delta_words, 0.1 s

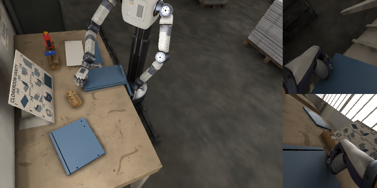R -281 1023 863, -10 93 -36, -25 -38 -89, 0, tips 21 44 80, 17 48 124, 6 44 75, -10 41 66, -23 39 60. L 51 1269 963, -84 16 -51, -31 -92 23, 0, tips 21 -44 80, 17 -48 125, 6 -44 75, -10 -40 66, -22 -39 60. Base. Camera 1888, 13 76 63, 99 -16 0

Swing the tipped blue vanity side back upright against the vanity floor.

R right 0t501501500i500500501m500499500r500500501l500500500 L near 1 tipaway 0t500500500i499500500m500501500r500500500l500500500 B500500500
